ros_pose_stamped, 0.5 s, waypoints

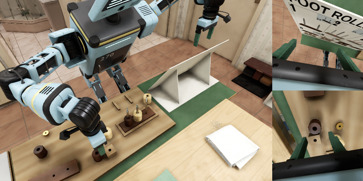R 563 -386 104, 0 1 -100, -100 8 0, 57. L 483 343 252, 0 0 -100, 0 -100 0, 110. Base. Camera 900 -457 702, -56 44 -71, 64 77 -2
right_pose: {position: {x: 0.5631, y: -0.3856, z: 0.1041}, orientation: {x: -0.679, y: 0.734, z: 0.004, w: 0.001}}
right_gripper: {position: 0.0575}
left_pose: {position: {x: 0.4827, y: 0.3426, z: 0.2522}, orientation: {x: 1.000, y: 0.000, z: 0.000, w: 0.000}}
left_gripper: {position: 0.1100}
base: {forward: 0.0000, left: 0.0000, turn_left: 0.000}

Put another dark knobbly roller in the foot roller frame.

right_pose: {position: {x: 0.5670, y: -0.4028, z: 0.1040}, orientation: {x: -0.679, y: 0.734, z: -0.004, w: -0.005}}
left_pose: {position: {x: 0.4827, y: 0.3428, z: 0.2520}, orientation: {x: 1.000, y: 0.000, z: 0.000, w: 0.000}}
base: {forward: -0.0001, left: -0.0002, turn_left: 0.000}
